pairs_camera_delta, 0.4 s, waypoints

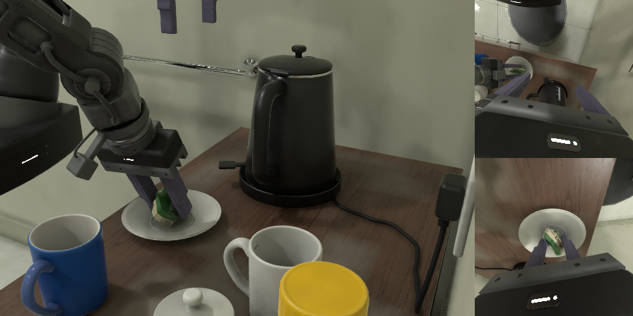R -102 72 721, 23 68 70, -92 -9 39, 38. L -78 -228 788, 0 91 42, 47 -37 80, 110. Camera 397, 0 -91 -42

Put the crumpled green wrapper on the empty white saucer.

R: position x=+0 y=+0 z=+0 rotation rx=-0.2 ry=-0.1 rz=+0.1 grip=+24 | L: position x=+0 y=+0 z=+0 rotation rx=+0.0 ry=+0.0 rz=+0.0
